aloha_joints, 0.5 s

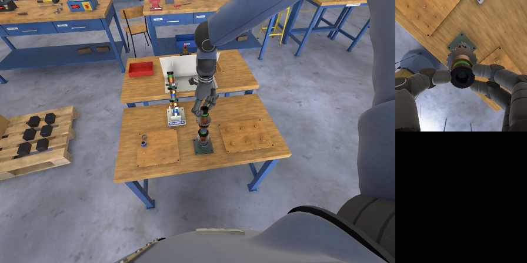R joints 118 27 -136 113 -51 11 -141, 708 -159 326, 0 0 -100, 66 -75 0, 32, tips 0 -27 158, 15 27 160, -15 27 159. Torso joints 892. Base. Head -11 52. Camera 132 -19 930, 60 -11 -79, -18 -98 0
[2.052, 0.464, -2.377, 1.964, -0.889, 0.189, -2.469, 0.21, 0.000, -0.027, 0.158, 0.015, 0.027, 0.160, -0.015, 0.027, 0.159, 0.892, 0.000, 0.000, 0.000, -0.185, 0.913]

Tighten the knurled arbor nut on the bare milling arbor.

[1.982, 0.521, -2.265, 1.956, -0.997, 0.152, -1.524, 0.11, 0.000, -0.018, 0.154, 0.015, 0.019, 0.156, -0.015, 0.019, 0.156, 0.892, 0.000, 0.000, 0.000, -0.185, 0.914]
